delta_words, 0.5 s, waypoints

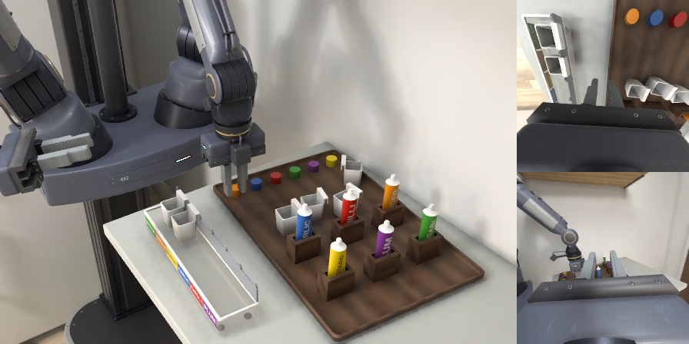R -270 465 778, 98 -15 15, 15 0 -99, 26. L -56 667 958, -1 100 1, 90 0 43, 18. Base. Camera 782, -1 55 83, 100 2 0

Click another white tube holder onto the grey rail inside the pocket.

R right 0 L right 175 down 24 away 47 cw 9 B500500500
